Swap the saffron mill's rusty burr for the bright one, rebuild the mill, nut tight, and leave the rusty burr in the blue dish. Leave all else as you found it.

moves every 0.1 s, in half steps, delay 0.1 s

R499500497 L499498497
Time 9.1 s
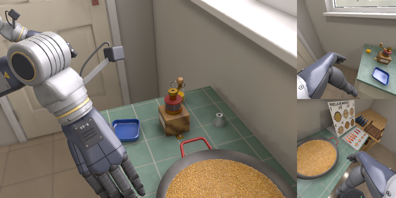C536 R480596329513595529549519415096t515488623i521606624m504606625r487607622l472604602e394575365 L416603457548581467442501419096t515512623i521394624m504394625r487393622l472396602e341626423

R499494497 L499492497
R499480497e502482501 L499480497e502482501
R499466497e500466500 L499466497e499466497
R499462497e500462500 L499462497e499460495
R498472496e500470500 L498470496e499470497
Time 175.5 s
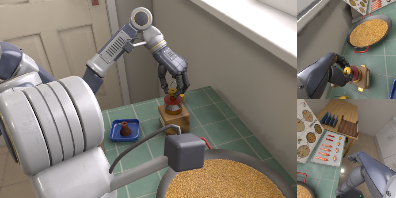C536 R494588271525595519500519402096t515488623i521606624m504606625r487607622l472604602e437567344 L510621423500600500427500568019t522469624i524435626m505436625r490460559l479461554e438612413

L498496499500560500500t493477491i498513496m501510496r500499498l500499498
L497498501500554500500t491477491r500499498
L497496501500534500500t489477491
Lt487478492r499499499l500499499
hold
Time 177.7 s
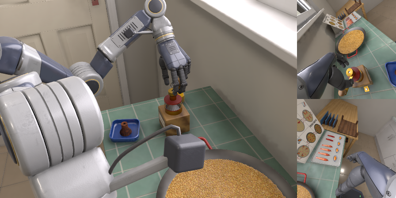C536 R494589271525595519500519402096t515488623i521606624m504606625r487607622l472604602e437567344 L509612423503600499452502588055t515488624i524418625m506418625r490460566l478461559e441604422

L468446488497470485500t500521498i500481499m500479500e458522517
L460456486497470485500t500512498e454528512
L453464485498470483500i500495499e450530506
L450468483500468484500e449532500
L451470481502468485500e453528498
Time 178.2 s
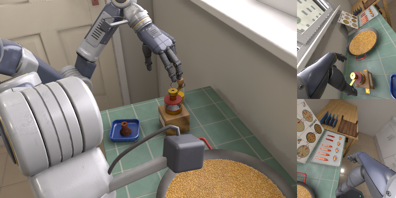C536 R494588271525595519500519402096t515488623i521606624m504606625r487607622l472604602e437567344 L500599420518598501430512570096t515512623i524394624m506394625r490460566l478461559e428611425

L454474483502472485500e462526490
L458476485503474488500
L468482488503480490500
L480488491501488494500
L491494495
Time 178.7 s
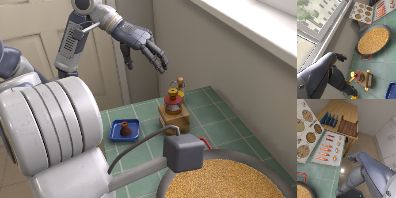C536 R494588271525595519500519402096t515488623i521606624m504606625r487607622l472604602e437567344 L490593417529595509417520553096t515512623i524394624m506394625r490460566l478461559e421617421

L497496498500498500500
hold
hold
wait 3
L499500497
hold
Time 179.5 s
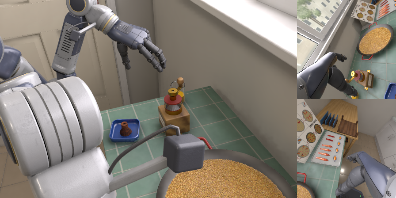C536 R494588271525595519500519402096t515488623i521606624m504606625r487607622l472604602e437567344 L489593416529595509416521551096t515512623i524394624m506394625r490460566l478461559e421617421

L499498497
hold
hold
hold
hold
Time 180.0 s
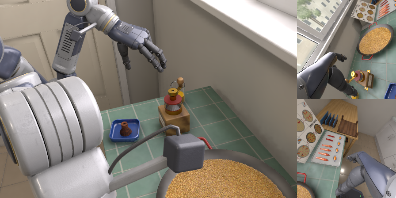C536 R494588271525595519500519402096t515488623i521606624m504606625r487607622l472604602e437567344 L490593416529595509417521551096t515512623i524394624m506394625r490460566l478461559e421617421

hold
hold
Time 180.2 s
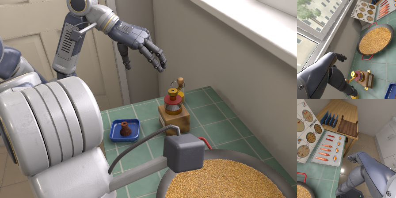C536 R494588271525595519500519402096t515488623i521606624m504606625r487607622l472604602e437567344 L490593416529595509417521551096t515512623i524394624m506394625r490460566l478461559e421617421

hold
hold
hold
hold
hold
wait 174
done
